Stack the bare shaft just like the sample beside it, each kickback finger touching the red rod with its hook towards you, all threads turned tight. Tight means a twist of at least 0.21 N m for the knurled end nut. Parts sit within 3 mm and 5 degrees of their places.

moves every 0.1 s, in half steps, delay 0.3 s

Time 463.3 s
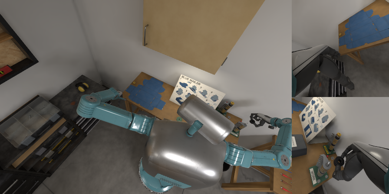C555 R725736356481598499495500600016t517525607i517567608m507545563e691693281 L455740401499599483494483402096t515512623i521394624m504394625e435643332

R494530500
R500528500
R501528499
R500528500
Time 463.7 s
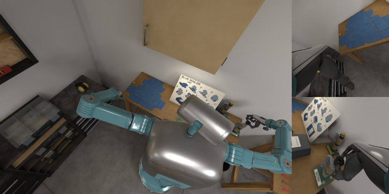C555 R719741356481598499495500600016t517525607i517567608m507545563e691692275 L455740401499599483494483402096t515512623i521394624m504394625e435643332

R500518500
R500506500
hold
R500500500
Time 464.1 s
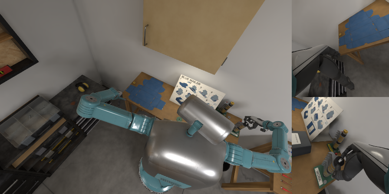C555 R719747355481598499495500600016t517525607i517567608m507545563e690695275 L455740401499599483494483402096t515512623i521394624m504394625e435643332

Rt500509497i501491497
Rt500503499i500497499
Rt500499500i500501500
Rt500498500
Rt500497500i500502500
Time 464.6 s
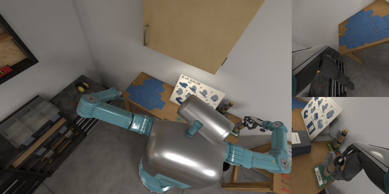C555 R719747355481598499495500600016t517525607i517567608m507545563e690695275 L455740401499599483494483402096t515512623i521394624m504394625e435643332

Rt500497500i500502499
Rt499495500i499506499m500499502
Ri499506500m500499506
hold
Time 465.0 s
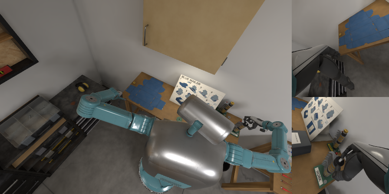C555 R719747355481598499495500600019t517523607i517569608m507545563e690695275 L455740401499599483494483402096t515512623i521394624m504394625e435643332

Rm500500506
Rm500500506
hold
R504496501m499500503
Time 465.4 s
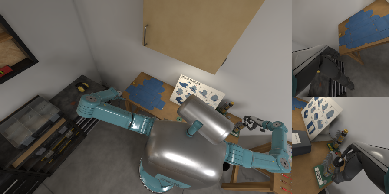C555 R719747355481598499495500600027t516518607i516575608m507544567e690695275 L455740401499599483494483402096t515512623i521394624m504394625e435643332

R521488501
R535478503m500500501
R526472508500506497500
R506468514500516494500
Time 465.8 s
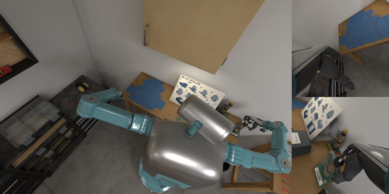C555 R719747355481598499495500600027t516518607i516576608m506544573e690695276 L455740401499599483494483402096t515512623i521394624m504394625e435643332

R482456525498530490500
R466446536497540486500
R459456549498542487500
R463474559498540490500
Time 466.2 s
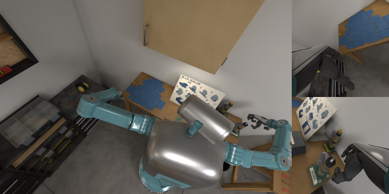C555 R724741357483598500500500600027t516518607i516576608m506544574e690694278 L455740401499599483494483402096t515512623i521394624m504394625e435643332

R475508562497540492500
R483542561497542492500
R492574555497546492500
R497596550497548492500
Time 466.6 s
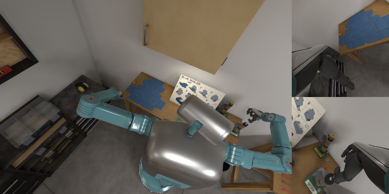C555 R717732367492600501529501596027t516518607i516576608m506544574e691689276 L454740401499599483494483402096t515512623i521394624m504394625e435643332

R500610541497548494500
R501614534498546496500
R502612524498542496500
R502606518499538499500
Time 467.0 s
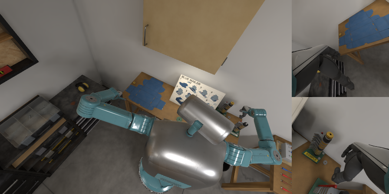C555 R715746379498600500559501581027t516518607i516576608m506544574e688701288 L455740401499599483494483402096t515512623i521394624m504394625e435643332

R500584511500528500500e469534539
R500560506501520499500e479520525
R503536503501512499500
R501520501
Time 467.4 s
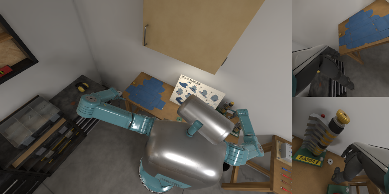C555 R715769386500600499581501559027t516518607i516576608m506544574e680714300 L455740401499599483494483402096t515512623i521394624m504394625e435643332

R500508500
hold
hold
hold
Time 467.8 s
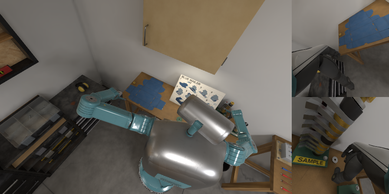C555 R715778387500600500586500551027t516518607i516576608m506544574e677717304 L455740401499599483494483402096t515512623i521394624m504394625e435643332

hold
R512516508500502500500
R523530516
R523538519
R519538515
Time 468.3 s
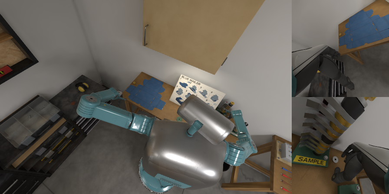C555 R715778387500600500586500551027t516518607i516576608m506544574e677717304 L455740401499599483494483402096t515512623i521394624m504394625e435643332

R512534508
R503526503
R500514500
hold
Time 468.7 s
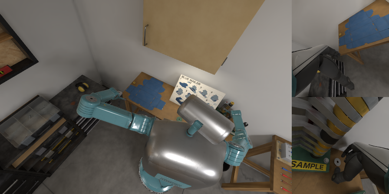C555 R720786390500600500587500550027t516518607i516576608m506544574e673718312 L455740401499599483494483402096t515512623i521394624m504394625e435643332

R499506499
hold
Rt500503500i500497501
Rt501505500i501495501
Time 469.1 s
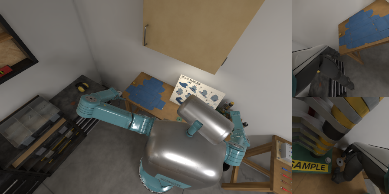C555 R720789391500600500587500550027t516518607i516575607m506544574e671719314 L454740401499599483494483402096t515512623i521394624m504394625e435643332

Ri501495500
Ri501495500
Ri500495500
Ri500495501
Rt500503500i500496501
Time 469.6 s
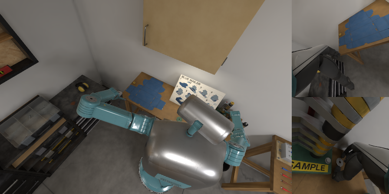C555 R721789391500600501587499550020t517522606i517571607m506544574e671719314 L455740401499599483494483402096t515512623i521394624m504394625e435643332

Rt501504500i501496500
Rt501504500i501495500
Rt500501500i500498500
Rt500501499
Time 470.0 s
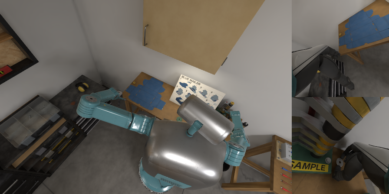C555 R721789391500600501587500550016t517524606i517566607m506544574e671719314 L455740401499599483494483402096t515512623i521394624m504394625e435643332

Rt500504498i500496498m500500497
Rt501506498i501494498
Rm500500497
Rt500505498m500500497
Rm500500497
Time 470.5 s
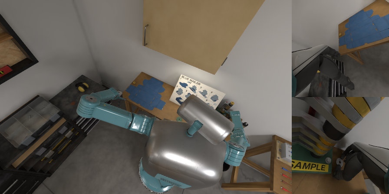C555 R720789391500600500587500550013t517526606i518564607m507544573e671719314 L455740401499599483494483402096t515512623i521394624m504394625e435643332

Rm500500497
R500504497
R501496499i501493497m500500497
R500486497
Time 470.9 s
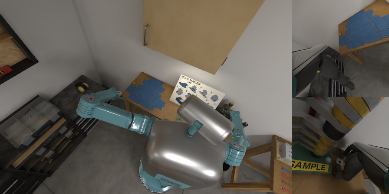C555 R720789391500600500587500550013t517527607i518565608m507544569e671719314 L454740401499599483494483402096t515512623i521394624m504394625e435643332

R497466497500504500500
R493446493500506500500m500500497
R491418483500508500500
R489396471499508501500
